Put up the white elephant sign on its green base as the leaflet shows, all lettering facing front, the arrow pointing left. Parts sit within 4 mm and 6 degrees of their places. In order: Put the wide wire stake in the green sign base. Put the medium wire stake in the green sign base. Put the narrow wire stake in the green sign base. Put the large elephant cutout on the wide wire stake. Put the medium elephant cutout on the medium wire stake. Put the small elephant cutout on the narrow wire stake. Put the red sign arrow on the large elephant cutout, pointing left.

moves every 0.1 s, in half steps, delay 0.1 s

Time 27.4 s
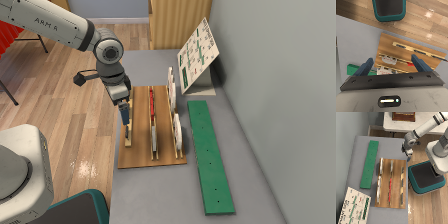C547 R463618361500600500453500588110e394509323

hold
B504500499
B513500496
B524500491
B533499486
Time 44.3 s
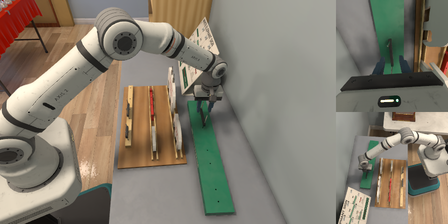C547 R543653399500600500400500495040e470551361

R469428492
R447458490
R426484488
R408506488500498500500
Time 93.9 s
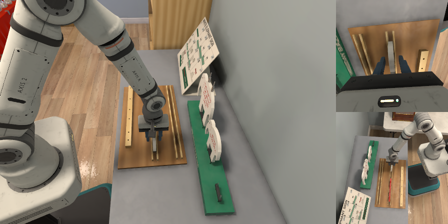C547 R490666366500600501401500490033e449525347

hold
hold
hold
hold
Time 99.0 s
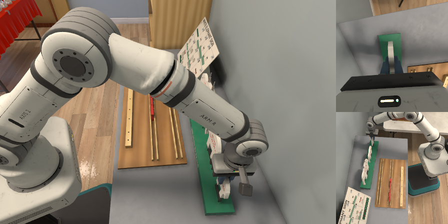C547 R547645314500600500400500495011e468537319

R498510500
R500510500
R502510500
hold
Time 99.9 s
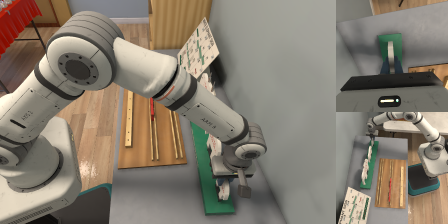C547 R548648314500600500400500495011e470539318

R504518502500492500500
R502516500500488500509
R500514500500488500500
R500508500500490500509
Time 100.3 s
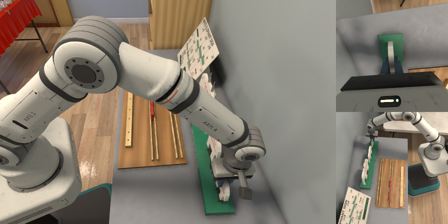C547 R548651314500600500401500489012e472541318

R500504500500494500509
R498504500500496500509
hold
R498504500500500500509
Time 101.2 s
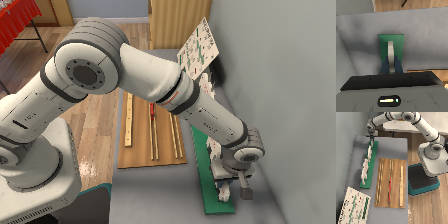C547 R548652314500600500401500486012e471541318

hold
R500500500500500500528
hold
hold
hold
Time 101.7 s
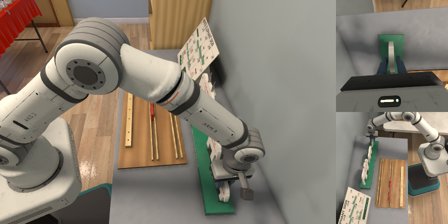C547 R548652314500600500401500486028e472541318

hold
hold
R500498500
R498484500
R498468500
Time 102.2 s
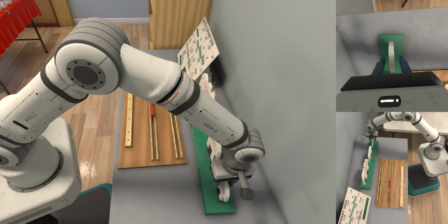C547 R548652314500600500401500486040e472541318

R498446500
R496432502
R480436516
R460456535
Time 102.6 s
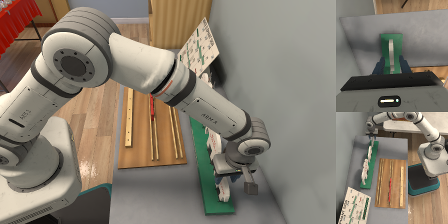C547 R548642314500600500401500486040e467537319

R442480557
R432498572
R427510583
R429516587
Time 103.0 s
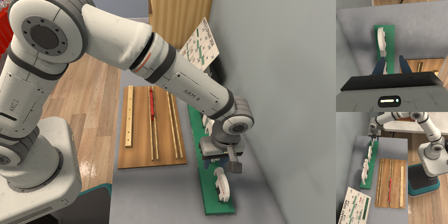C547 R537636325500600500401500486040e458528324

R436520588502502500500
R440524590
R444524591
R446526593500500502500
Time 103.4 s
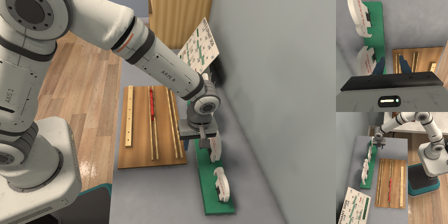C547 R522641345501600500401501487040e450523334

R449526597500502502500
R451526596
R455526598
R457526598
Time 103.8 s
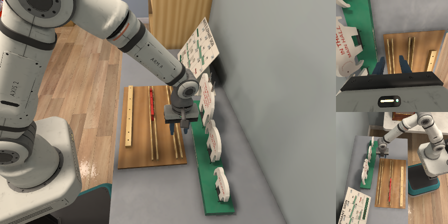C547 R513646363500600500401500488040e448523341

R459526599502502500500
R459526599
R459524601
R461524601500502502500
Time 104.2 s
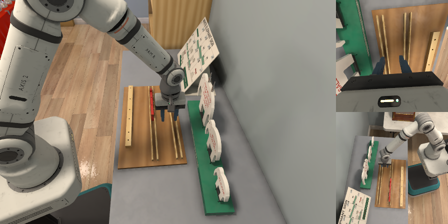C547 R504651384500600500401500489040e447526352

R461524601
R461524601
R459524601
R459522599
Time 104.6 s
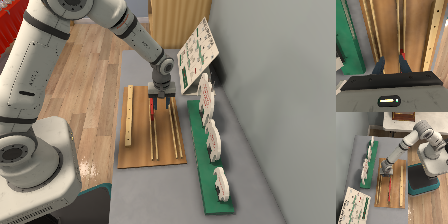C547 R495657405499600500401499490040e446530364

R460522589
R464522575
R474520551
R483516528
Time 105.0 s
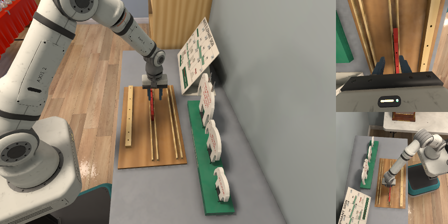C547 R486662425499600500401499489040e444537377

R493508513
hold
R500500500
hold
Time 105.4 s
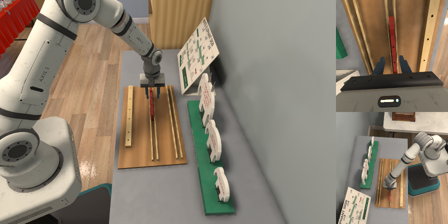C547 R485664428499600500401499489040e444538378

hold
R494510499
R490522497
R490534497
R496540498
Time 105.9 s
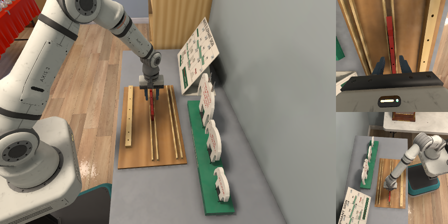C547 R484667427499600500401499490040e444539379

R498536498
R500528500
R500514500
hold
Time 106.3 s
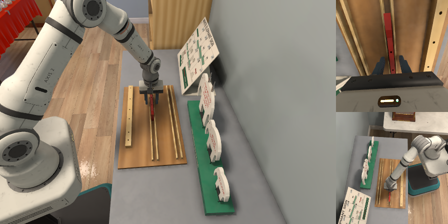C547 R483674427499600500401499490040e446542382

hold
R500498498500500500460
hold
hold
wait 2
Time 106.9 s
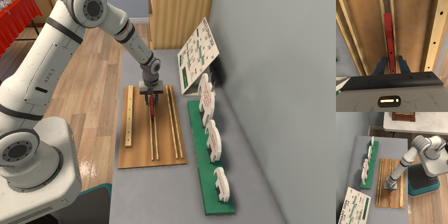C547 R483674427499600500401499490032e446543382

hold
hold
hold
hold
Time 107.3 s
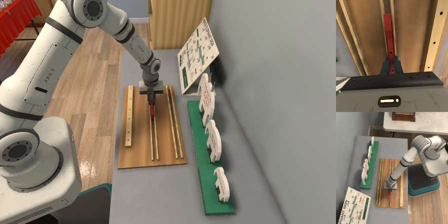C547 R483674427499600500401499490011e446543382

hold
R500482500
R504462500
R517438490
R534422482
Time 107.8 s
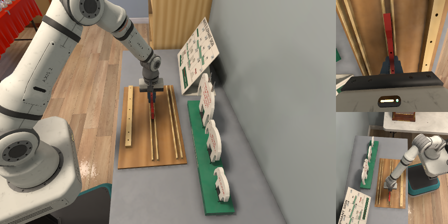C547 R485667426499600500401499489011e445539379

R549412474500502500500
R555408471
R559406469500502500500
R561408467
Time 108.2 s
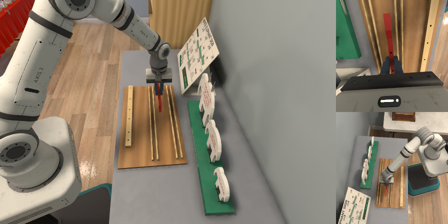C547 R496648421499600501400499491011e444532369

R563410467500502500500
R563412467
R565412466498502498500
R567414466498502498500
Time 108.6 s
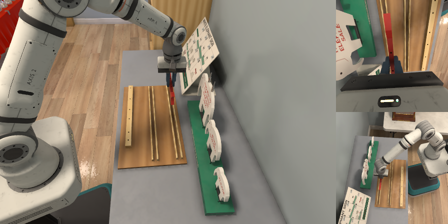C547 R507631414499600501400499491011e444528363

R571416466500504500500
R573420465
R576422465500502500500
R579426467
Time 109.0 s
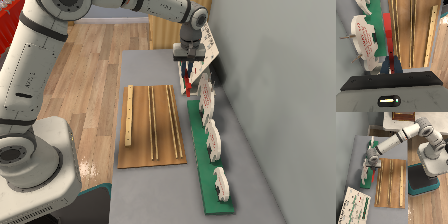C547 R522614407499600501400499493011e448528358

R585432468
R587440470500502500500
R586454476
R577470483
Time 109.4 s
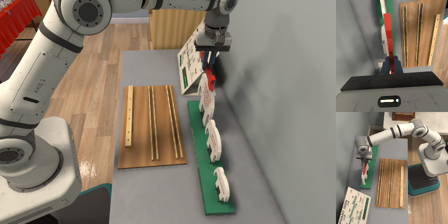C547 R540600401499600501400499494011e457534356

R555500492
R532522496
R514530498
R504526500
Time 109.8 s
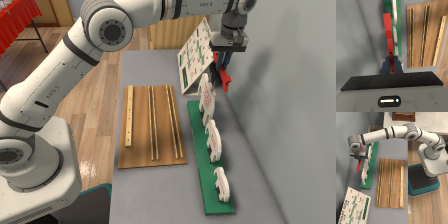C547 R550601399499600501400499494011e467544357

R500516500
hold
R498500500
R498500500
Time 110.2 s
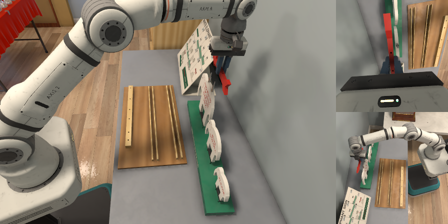C547 R550604399499600501400499494011e467544357

hold
hold
R488504499
R478508499500498500500
R474510499
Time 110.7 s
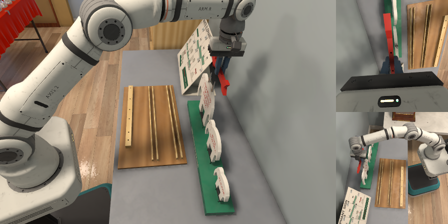C547 R548605399499600501400499494011e465542357

R478510499500498500500
R486508500500498500500
R494504501
hold
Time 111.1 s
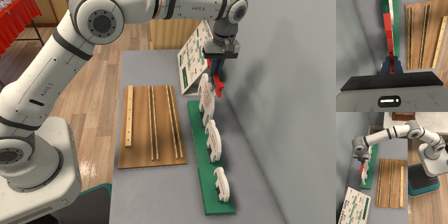C547 R545606399500600501400500493011e462539356

hold
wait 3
R498500500
R498502500
R498506500500498500500
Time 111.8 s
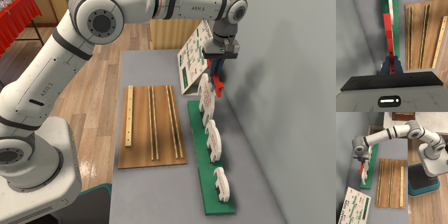C547 R545606399499600501400500493011e462539356

R500508500
R500510500
R498510498
R496510498
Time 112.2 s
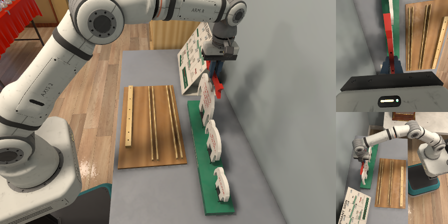C547 R545609399499600501400499492011e462539356

R498506500
hold
hold
hold
R496506498500500500509
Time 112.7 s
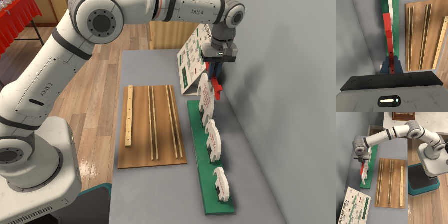C547 R544610399499600501400500492011e462539357

R494514499
R494518499500494500500
R496516498500490500500
R498514498500490500500
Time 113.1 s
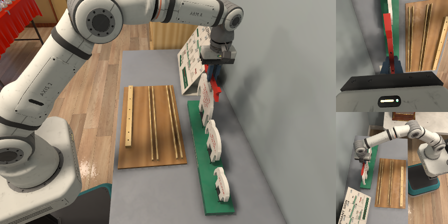C547 R544612399499600501400500490011e462539356

R500510500500490500500
R500506500500494500509
R500506500500496500509
R500506500500498500509
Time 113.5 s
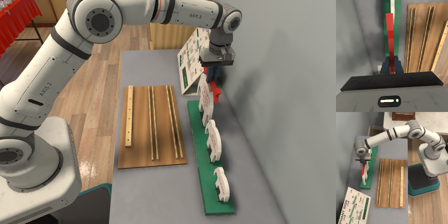C547 R543613399500600501401500485012e462539356

hold
R500506500498500500509
hold
hold
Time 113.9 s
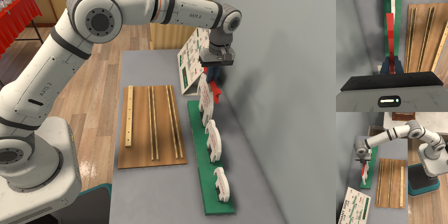C547 R543614399500600500401500484013e462539357

R500500500500500500500
hold
hold
hold
R500500500500500500515
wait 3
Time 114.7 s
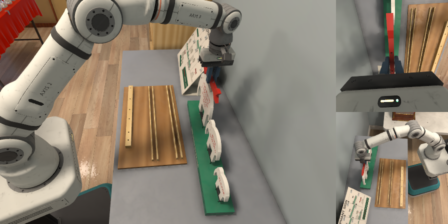C547 R543614399500600500401500485018e462539357

hold
hold
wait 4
R500482500500500500540
R498464498500500502540
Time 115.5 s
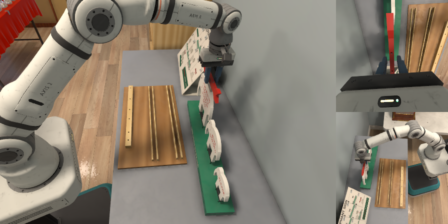C547 R543614399500600500401500485027e462539357

R497452488500500500540
R493450473500502500540
R484444451500506500532
R474436433500508500500
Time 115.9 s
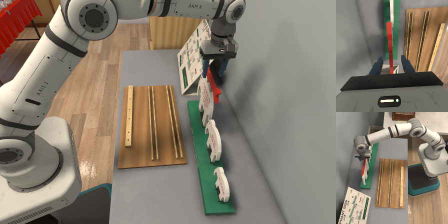C547 R542602393500600500401500486061e458534353

R467430423500510500500
R463430426500512500500
R470438433500510502500
R477448442
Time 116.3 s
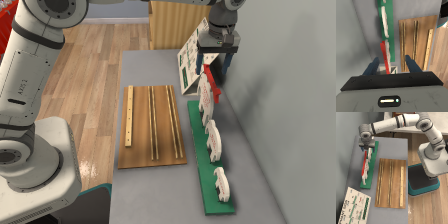C547 R535588378500600501400500494075e449524344

R483464462500502500500
R486478480
R491490493
hold
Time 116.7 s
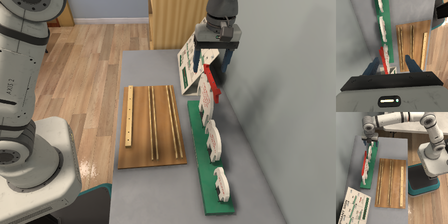C547 R532583373500600501400500495075e445521340

hold
hold
hold
hold
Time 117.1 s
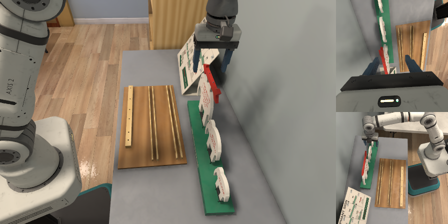C547 R532583373500600501400500495075e445521341

hold
hold
hold
hold
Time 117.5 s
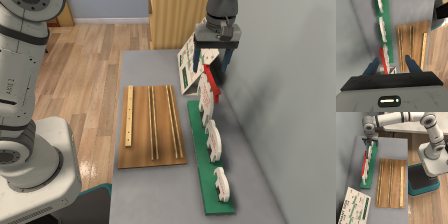C547 R532583373500600501400500495075e445521341

hold
hold
hold
hold
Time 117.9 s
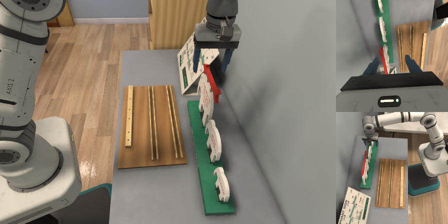C547 R532583373500600501400500495075e445521341

done
